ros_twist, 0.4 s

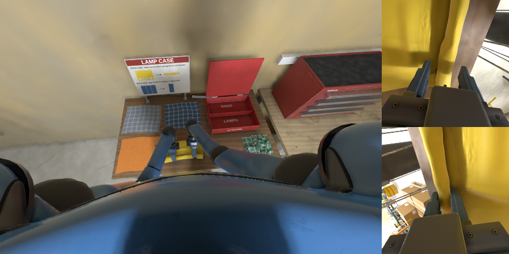R 326 -53 28, -69 0 -72, 72 0 -69, 23. L 329 87 44, -37 0 -93, -93 0 37, 54. Base. Head -6 63. Camera 93 -6 920, 45 -5 -89, -10 -99 0

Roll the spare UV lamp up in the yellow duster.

right_twist: {linear: {x: 0.000, y: 0.000, z: 0.000}, angular: {x: 0.00, y: 0.00, z: 0.00}}
right_gripper: {position: 0.019}
left_twist: {linear: {x: -0.016, y: -0.002, z: 0.002}, angular: {x: 0.02, y: -0.67, z: 0.00}}
left_gripper: {position: 0.054}
cmd_vel: {linear: {x: 0.000, y: 0.000}, angular: {z: 0.000}}
head: {pan: 0.00, tilt: 0.00}
